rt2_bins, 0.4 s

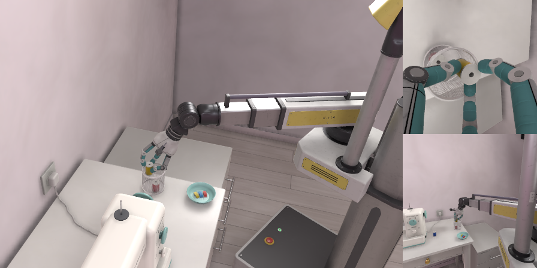R 514 573 874, 32 39 -86, 94 -21 26, 25, tips 0 -22 146, 18 10 146, -17 9 147. Camera -318 1401 1893, 48 -65 -59, -76 -64 8

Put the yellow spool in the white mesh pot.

0 128 128 127 126 131 128 234 128 122 131 136 134 132 121 133 132
